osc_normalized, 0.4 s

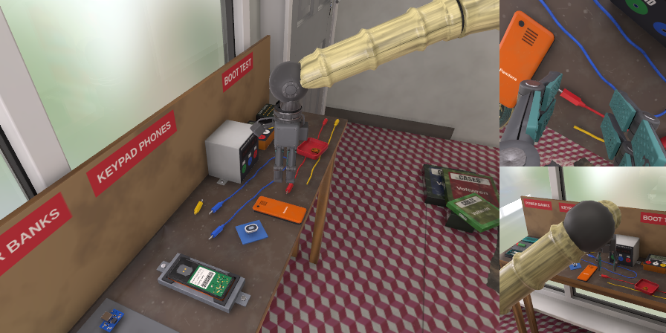R 741 -361 838, 0 0 -100, 43 -90 0, 58. Camera 458 254 1343, 43 -68 -59, -85 -52 -2

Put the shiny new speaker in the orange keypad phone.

[0.002, 0.550, -0.005, 0.001, 0.004, 0.355, -0.04]
